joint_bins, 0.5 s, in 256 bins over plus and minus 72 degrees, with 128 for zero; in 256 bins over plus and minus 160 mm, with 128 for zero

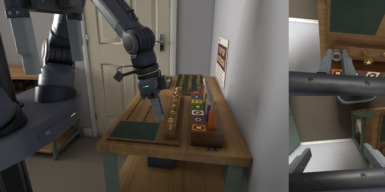R joints -23 2 -16 101 -20 80 11, 376 -253 1091, 0 0 -100, 0 100 0, 110. L joints -44 49 -24 96 -11 34 35, 505 7 886, 25 0 -97, 0 100 0, 18. Torso joints 499. Base. Camera 589 -552 1136, -21 92 -32, 98 21 -3

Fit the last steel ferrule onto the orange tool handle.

128 128 128 128 128 128 128 255 130 131 120 108 121 120 127 24 128 128 128 128
